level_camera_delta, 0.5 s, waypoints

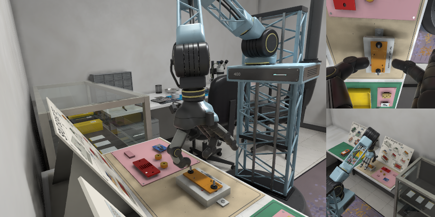R 79 284 519, 3 100 1, 84 -3 54, 48, tips 0 -37 158, 30 119 162, 0 34 161, -30 124 157. Camera 357, -1 24 97, 100 6 0

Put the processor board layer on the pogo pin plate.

R414499683500531504501t500500500i500507494m500500500
